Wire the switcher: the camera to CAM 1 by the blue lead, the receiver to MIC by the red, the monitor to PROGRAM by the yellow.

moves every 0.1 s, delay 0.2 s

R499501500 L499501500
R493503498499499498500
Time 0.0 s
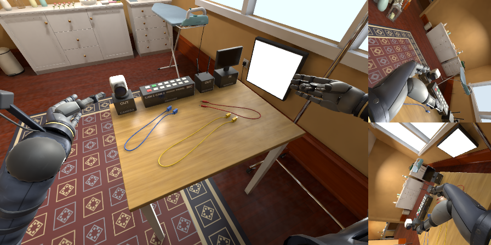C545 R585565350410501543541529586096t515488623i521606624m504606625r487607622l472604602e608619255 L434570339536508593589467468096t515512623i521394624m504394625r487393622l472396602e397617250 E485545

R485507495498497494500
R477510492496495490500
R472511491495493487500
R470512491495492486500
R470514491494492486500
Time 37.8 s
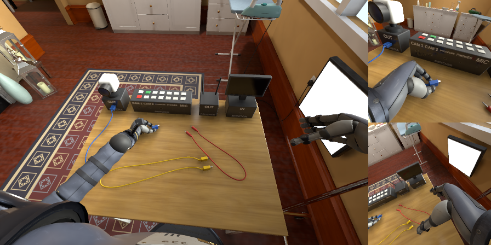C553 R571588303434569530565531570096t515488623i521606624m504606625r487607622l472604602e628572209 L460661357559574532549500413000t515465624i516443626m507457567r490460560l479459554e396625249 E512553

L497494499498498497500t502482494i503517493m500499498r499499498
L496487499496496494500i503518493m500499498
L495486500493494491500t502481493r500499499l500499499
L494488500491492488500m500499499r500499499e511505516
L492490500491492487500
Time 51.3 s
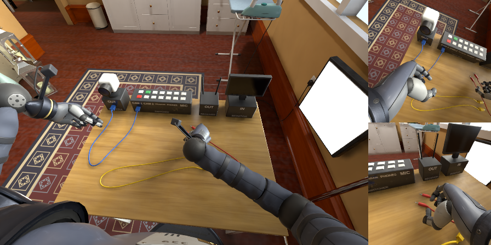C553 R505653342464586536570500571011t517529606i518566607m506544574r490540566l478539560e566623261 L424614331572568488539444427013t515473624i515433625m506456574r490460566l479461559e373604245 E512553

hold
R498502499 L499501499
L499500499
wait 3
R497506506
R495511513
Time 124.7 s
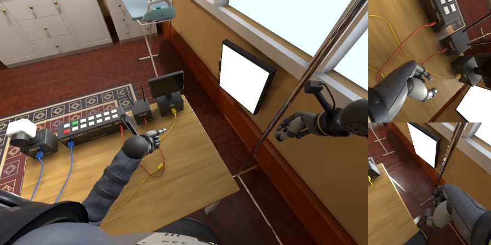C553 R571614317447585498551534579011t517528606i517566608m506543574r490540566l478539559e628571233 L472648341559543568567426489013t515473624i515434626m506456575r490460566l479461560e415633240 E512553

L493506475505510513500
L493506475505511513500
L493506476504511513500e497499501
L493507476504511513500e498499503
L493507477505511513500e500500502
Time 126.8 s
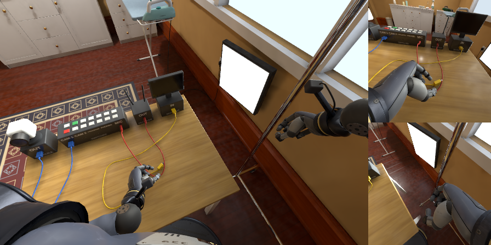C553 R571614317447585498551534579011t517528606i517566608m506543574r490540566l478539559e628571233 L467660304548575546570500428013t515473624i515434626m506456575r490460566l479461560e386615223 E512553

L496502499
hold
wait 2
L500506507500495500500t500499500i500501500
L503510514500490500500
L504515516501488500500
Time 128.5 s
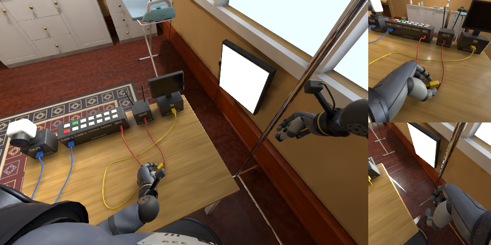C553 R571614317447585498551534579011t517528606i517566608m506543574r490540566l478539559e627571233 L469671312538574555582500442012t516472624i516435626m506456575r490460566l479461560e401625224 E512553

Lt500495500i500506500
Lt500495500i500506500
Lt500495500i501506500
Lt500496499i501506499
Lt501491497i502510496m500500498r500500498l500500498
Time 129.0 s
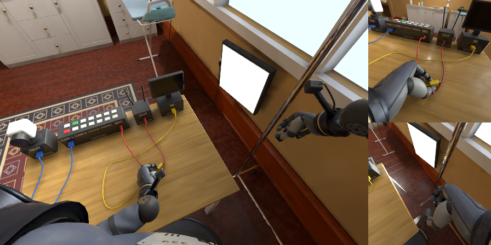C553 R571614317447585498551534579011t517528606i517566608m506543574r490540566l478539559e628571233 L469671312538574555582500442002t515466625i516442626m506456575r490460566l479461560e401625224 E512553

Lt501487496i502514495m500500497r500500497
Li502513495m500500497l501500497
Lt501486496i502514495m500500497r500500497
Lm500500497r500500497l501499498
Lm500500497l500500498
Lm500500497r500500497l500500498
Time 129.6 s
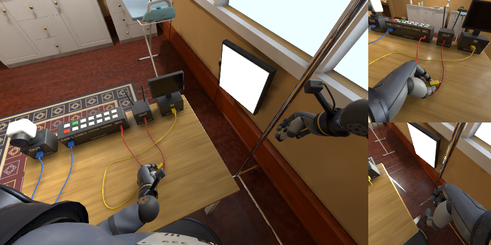C553 R571614317447585498551534579011t517528606i517566608m506543574r490540566l478539559e628571233 L469671312538575555582500442001t515466625i516444626m506456571r490460563l479461556e401625224 E512553

hold
L498500499m500500497r500499497l500499498
L496490500500500499500t502485495i503515494m500500497r500499497l500499498
L493479500500498497500m500500497l500499498
L488476501499495492500m500500497r500499498l500499498
L484478502498492487500m500499498e507505502
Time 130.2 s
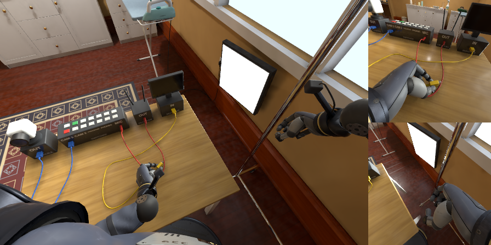C553 R571614317447585498551534579011t517528606i517566608m506543574r490540566l478539559e628571233 L468667312539574555582499443001t515466625i516444626m506456565r490459558l478459553e400625223 E512553

L480483503498491484500
L478487503497491484500r499498499
L476490504497490484500
L474493505498490484500
L471495505498490484500e500502504
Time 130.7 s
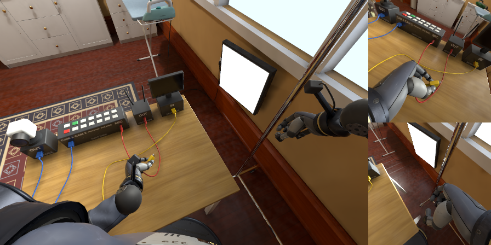C553 R571614317447585498551534579011t517528606i517566608m506543574r490540566l478539559e628571233 L461656314549565558586474456001t515465625i517444626m506455563r490458556l478458551e394620220 E512553

L469496505497491484500e499501504
L468499506497491484500e508505496
L467501507497490484500e518510490
L467503507497490484500e518511492
L467504507498491484500e516511497
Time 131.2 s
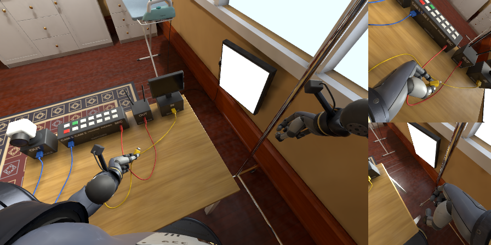C553 R572614317447585498551534579011t517528606i517566608m506543574r490540566l478539559e628571233 L446651318556552564580446474001t515465625i517444626m506455563r490457556l478458551e387612215 E512553

L466505508497491484500e513512501
L466506508497491484500e505509507
L467508508497491483500e498505512
L468509508497491483500
L469510509497491484500e505511511
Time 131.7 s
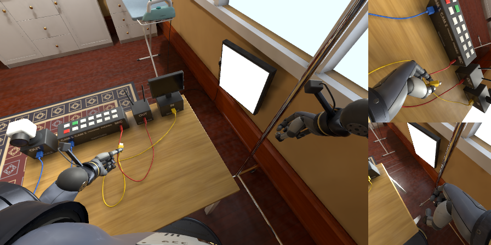C553 R572614317447585498551534579011t517528606i517566608m506543574r490540566l478539559e628571233 L428652323558538573563423490001t515465625i517444626m506455563r490457556l478458551e387609208 E512553

L470511509497491484500e508514511
L471511509497491483500e503511513
L472511509496492483500e499508515
L474512509496492483500t503485495
L475512509497491483500
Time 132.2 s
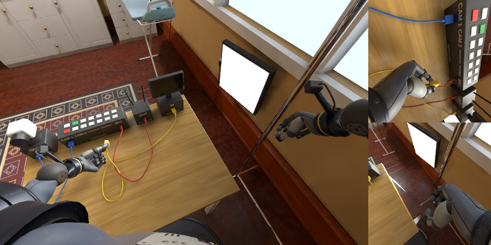C553 R571614317447585498551534579011t517528606i517566608m506543574r490540566l478539559e628571233 L412655330553524582537407504001t515465625i517444626m506455563r490457556l478458551e383606211 E512553

L478513509497491483500
L480513510497492484500
L481513510497494488500
L483513511498496492500
L487512510499498496500
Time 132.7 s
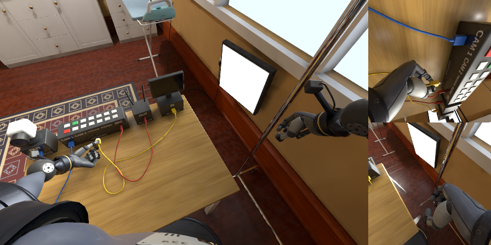C553 R572614317447585498551534579011t517528606i517566608m506543574r490540566l478539559e628571233 L399660336544514589506401512001t515465625i517444626m506455563r490457556l478458551e381608217 E512553

L491510507
hold
L497504500
hold
hold
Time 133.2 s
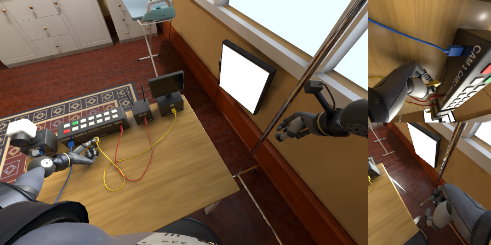C553 R572614317447585498551534579011t517528606i517566608m506543574r490540566l478539559e628571233 L395664340542513590501401513001t515465625i517444626m506455563r490457556l478458551e382611223 E512553

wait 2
L498504499
L499504499
L499503499
L498503499500501499500
Lt504485495
hold
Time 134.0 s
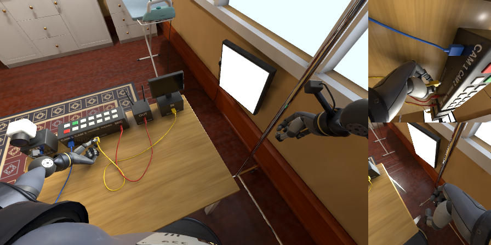C553 R572614317447585498551534579011t517528606i517566608m506543574r490540566l478539559e628571233 L396664340542513590501401514001t515465625i517444626m506455563r490457556l478458551e382611223 E512553

hold
hold
hold
L497505502500499496500
L497506504502499494500
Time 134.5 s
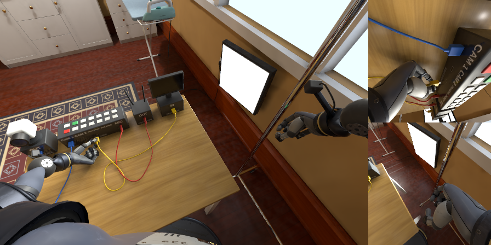C553 R572614317447585498551534579011t517528606i517566608m506543574r490540566l478539559e628571233 L396664340542512590501401513001t517465625i517444626m506455563r490457556l478458551e382611223 E512553

L496506506502499494500
L495505507501499495500
L494504506501500497500
L494504504
L495504504
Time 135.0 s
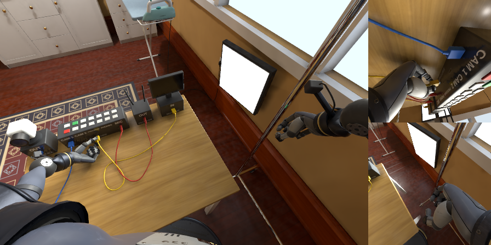C553 R572614317447585498551534579011t517528606i517566608m506543574r490540566l478539559e628571233 L395664343541506591492401510001t517465625i517444626m506455563r490457556l478458551e385615225 E512553

L495504504e493496507
L496503504
L495502504
L495502504
hold
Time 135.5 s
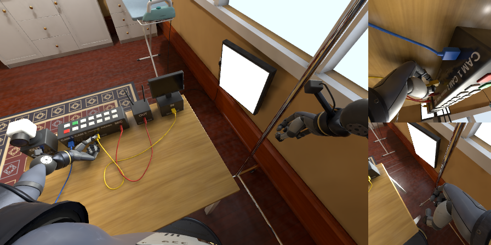C553 R572614317447585498551534579011t517528606i517566608m506543574r490540566l478539559e628571233 L394665345542505591491401510001t516465625i517444626m506455563r490457556l478458551e384615228 E512553

hold
L496503500
L497503498
L497503499500503500500
L496503500500507500500t502486496
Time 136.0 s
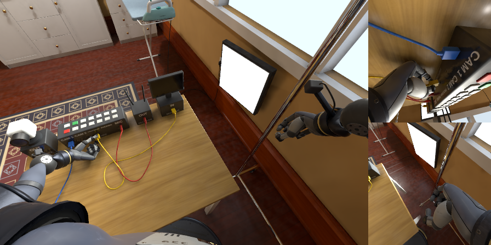C553 R571614317447585498551534579011t517528606i517566608m506543574r490540566l478539559e628571233 L394664345542505591491401510001t516465625i517443626m506455563r490457556l478458551e384615228 E512553

L496503500500509500500
L496503501500508500500
L496503502
L496502503499502500500
L496502503
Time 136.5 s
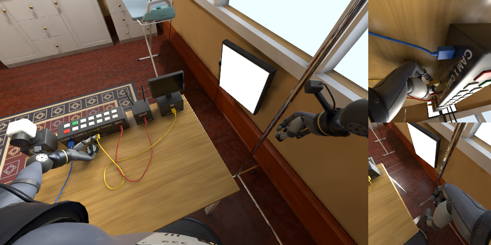C553 R572614317447585498551534579011t517528606i517566608m506543574r490540566l478539559e628571233 L394664345551505586492401510001t516465625i517444626m506455563r490457556l478458551e383614230 E512553

L495502504500500500500
hold
hold
L497502503
hold
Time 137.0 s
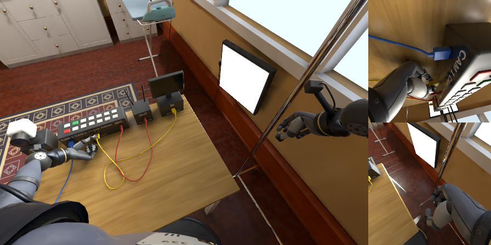C553 R572614317447585498551534579011t517528606i517566608m506543574r490540566l478539559e628571233 L394664346553505585492401510001t516465625i517444626m506455563r490457556l478458551e383614232 E512553

Lt502483494i502518493
L496502505t504474489i504527488r500500501
L495502507t505470487i506530485
L495501508i506531484
L494500510t506471487r500500499
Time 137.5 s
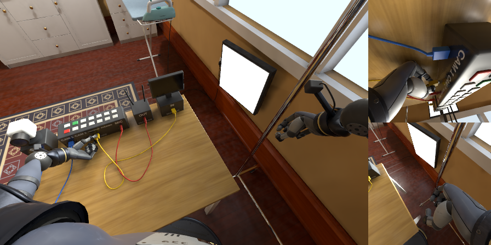C553 R572614317447585498551534579011t517528606i517566608m506543574r490540566l478539559e628571233 L393664346553505585492401511000t515464624i516443626m506455563r490457556l478458551e383614232 E512553

L493500512
L493499514
Lt505471487
hold
L495498508501499501500
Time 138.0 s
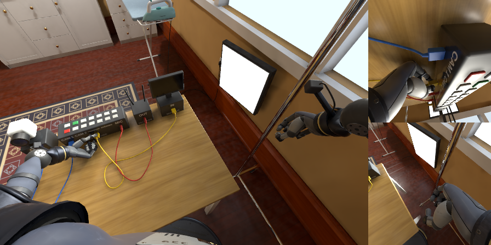C553 R572614318447585498551534579011t517528606i517566608m506543574r490540566l478539559e628571233 L393664348553506584492401512000t514463624i516443626m506455563r490457556l478458551e382614235 E512553

hold
hold
L497501504
L499503500
L500503498
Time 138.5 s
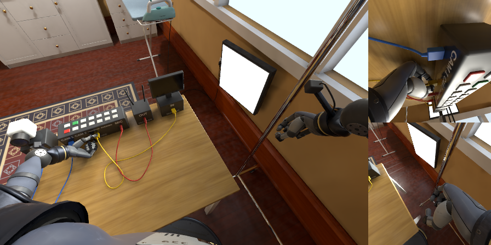C553 R572614318447585498551534579011t517528606i517566608m506543574r490540566l478539559e628571233 L393664348553506585493401512000t513462624i516442626m506455563r490457556l478458551e382614235 E512553

L500503498
L499503498
L499503498
hold
hold
L499503499
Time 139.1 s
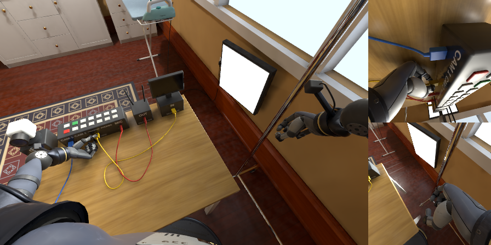C553 R572614317447585498551534579011t517528606i517566608m506543574r490540566l478539559e628571232 L393664347552505585493401510000t515463624i517443626m506455563r490457556l478458551e383614233 E512553

L498503500t502478491i504525489
Lt501492497i501509497
Lt500501500i500499500
Lt500502500i500498500
Lt500503500i500497500
Lt500504500i500496500
Lt500504500i499496499m500502503r500500503l500501504
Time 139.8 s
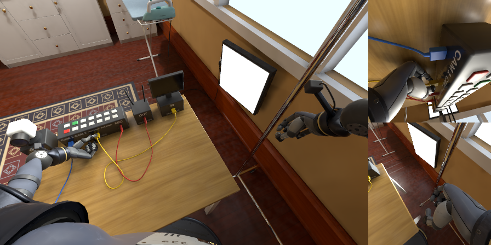C553 R572614317447585498551534579011t517528606i517566608m506543574r490540566l478539559e628571233 L393664347552505585493401510003t515465624i516440627m506455563r490457556l478458551e383614233 E512553

Lt500502500i499498499m500501503r500501504l500501503
Li499500499m500501507r500502507l501502506
Lt501500500r500501504l501501503
L497503499t501504500i500496500r500499503l500500503
L494503494m500500502r500500502l500500502
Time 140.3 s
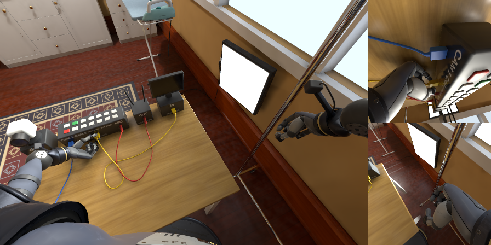C553 R572614317447585498551534579011t517528606i517566608m506543574r490540566l478539559e628571233 L393664347552505585493401510007t514469624i515437625m507457568r490459561l478460556e383615233 E512553

L491501488t500504500m500500502r500500502l501501502
L489495479499500501500m500500502l501501502
L488489472498500504500m500500502r500500501
L490486473495501510500m500500502r500501501
L495483478494501514500t500504500i500496500
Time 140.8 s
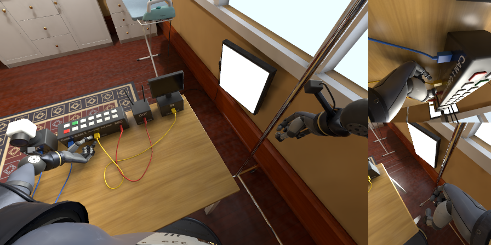C553 R572614317447585498551534579011t517528606i517566608m506543574r490540566l478539559e628571232 L390662340552507585494401511013t515473624i516433626m507457572r490459565l479461559e382613228 E512553

L500479480494500516500t500513500i500488500r500501501
L503475478493500516500t500520500i499480500e486471483
L505469475493501515500t500520500i499481500e501489481
L505465473494500515500e515507480
L505463472494500515500e520517485
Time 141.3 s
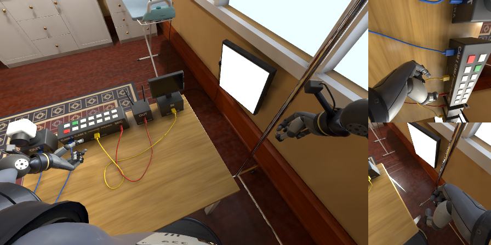C553 R572614317447585498551534579011t517528606i517566608m506543574r490540566l478539559e628571233 L391650327547531583522405523036t515488624i515418626m507457574r490460566l479461559e374597214 E512553

L506464473495500513500e521521492
L505470478496500509500e516519500
L504478483497500505500e510516506
L502487488498500502500e505514510
L501493493e501512513
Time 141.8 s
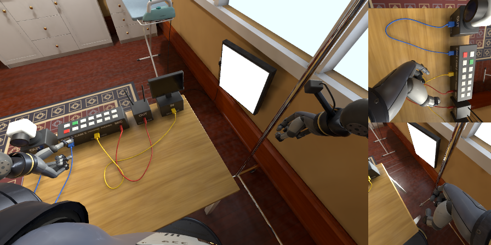C553 R571614317447585498551534579011t517528606i517566608m506543574r490540566l478539559e628571233 L394631313537548579543415531049t515497624i515410626m507457574r490460566l479461559e384602202 E512553

L500498497e497508514
Le494505515
hold
hold
hold
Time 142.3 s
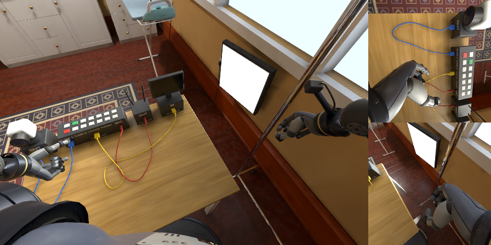C553 R572614317447585498551534579011t517528606i517566608m506543574r490540566l478539559e628571233 L395627311536550579544416532049t515497624i515410626m507457574r490460566l479461559e389605201 E512553

hold
hold
hold
hold
hold
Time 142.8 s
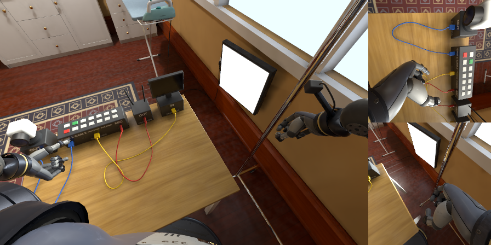C553 R572614317447585498551534579011t517528606i517566608m506543574r490540566l478539559e628571233 L395627311537550579544416532049t515497624i515410626m507457574r490460566l479461559e389605201 E512553

hold
hold
hold
hold
hold
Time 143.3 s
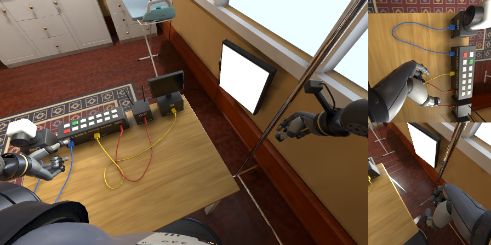C553 R572614317447585498551534579011t517528606i517566608m506543574r490540566l478539559e628571233 L395627311537550579544416532049t515497624i515410626m507457574r490460566l479461559e389605201 E512553

done
